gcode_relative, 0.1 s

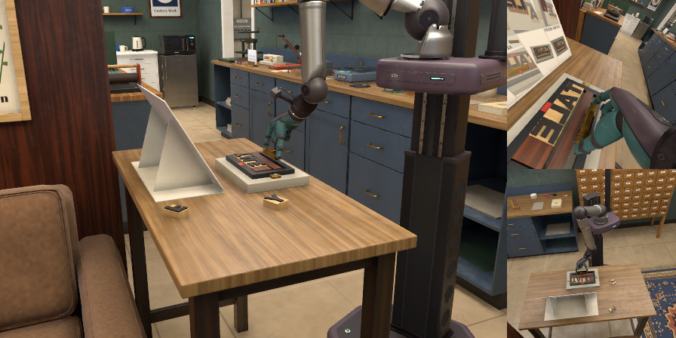R 297 -349 76, 29 -13 -95, -41 -91 0, 60, tips 16 -5 125, 15 94 126, 7 45 63, -10 43 56, -22 42 51. Base. Camera 1379 609 450, -69 -66 -29, -69 72 -1

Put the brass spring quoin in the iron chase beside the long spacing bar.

G91 G1 X0.3 Y0.2 Z-2.7 A0.2 B0.4 C0.0 S44.6
